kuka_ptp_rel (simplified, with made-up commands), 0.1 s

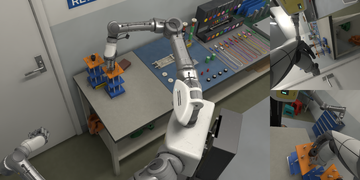R joints 98 80 -86 93 143 -77 -69, 593 -324 251, 0 0 -100, -14 99 0, 39, tips 14 23 134, 26 78 135, 7 78 135, -11 44 71. L joints 55 54 -18 77 130 -81 -134, 732 239 261, 62 -71 -34, 75 66 0, 8, tips 17 -33 122, 18 -69 124, 7 -46 80, -11 -43 71. Torso joints 638. Base. Camera 58 633 1362, 23 -58 -78, -92 -38 1

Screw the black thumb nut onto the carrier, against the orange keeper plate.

R: GRIP(34.4)
R: SET_thumb({thumb_x 1.3, thumb_y 4.5, thumb_z 0.2})
R: SET_index({index_x 0.0, index_y -3.0, index_z 0.0})
R: SET_middle({middle_x 0.0, middle_y -4.0, middle_z 0.0})
L: PTP_REL {A1 -0.01, A2 0.02, A3 0.01, A4 0.05, A5 0.00, A6 0.02, A7 0.02}
L: GRIP(8.4)
